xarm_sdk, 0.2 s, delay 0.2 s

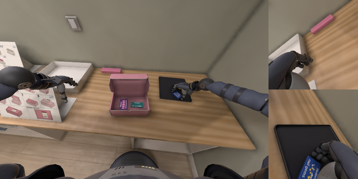R 567 -342 818, 0 0 -100, 86 51 0, 75, tips 15 1 125, 21 92 125, 4 91 125, -12 93 122, -28 94 107. L 448 353 991, 0 0 -100, -100 0 0, 96, tips 15 12 123, 21 -106 124, 4 -106 125, -13 -107 121, -28 -105 102. Base. Head 0 49. Camera 128 0 1374, 66 0 -75, 0 -100 0
right.set_servo_cartesian([567.2, -342.2, 818.4, 179.7, 0.0, 120.5])
right.set_gripper_position(668)
right.move_thumb(15.2, 1.4, 124.6)
right.move_index(20.8, 92.2, 125.4)
right.move_middle(3.8, 91.4, 125.3)
right.move_ring(-12.0, 93.2, 122.1)
right.move_little(-27.6, 94.2, 107.4)
left.set_servo_cartesian([447.5, 352.7, 990.5, -179.9, 0.3, -90.0])
left.set_gripper_position(850)
left.move_thumb(15.1, 12.4, 122.9)
left.move_index(21.3, -106.2, 124.0)
left.move_middle(4.3, -106.2, 125.4)
left.move_ring(-12.7, -106.6, 121.2)
left.move_little(-27.8, -104.9, 101.9)
base.move(0.0, 0.0, 0.0)
head.move(-0.1, 48.6)

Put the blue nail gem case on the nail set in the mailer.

right.set_servo_cartesian([565.7, -343.1, 815.8, 180.0, 0.0, 120.5])
right.set_gripper_position(612)
right.move_thumb(15.2, 5.0, 124.6)
right.move_index(20.8, 87.7, 125.4)
right.move_middle(3.8, 87.8, 125.5)
right.move_ring(-12.0, 90.2, 122.1)
right.move_little(-27.7, 90.3, 108.9)
left.set_servo_cartesian([447.8, 352.6, 990.3, -179.9, 0.3, -90.0])
left.move_thumb(14.9, 12.3, 122.9)
left.move_index(21.2, -106.7, 123.9)
left.move_middle(4.3, -106.8, 124.7)
left.move_ring(-12.7, -106.4, 121.2)
left.move_little(-27.8, -104.9, 102.0)
